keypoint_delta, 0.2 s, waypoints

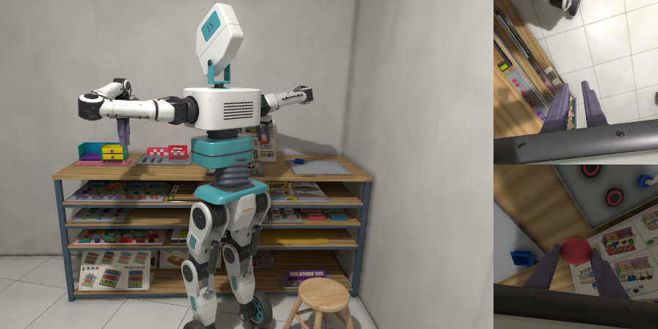R 121 405 2144, 18 95 24, -80 0 60, 54. L -556 325 1568, 0 100 0, -32 0 -95, 22. Base. Camera 565, 1 26 97, 100 -2 0

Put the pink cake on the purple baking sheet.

R500500500492500506508499494 L500500500 B500500567
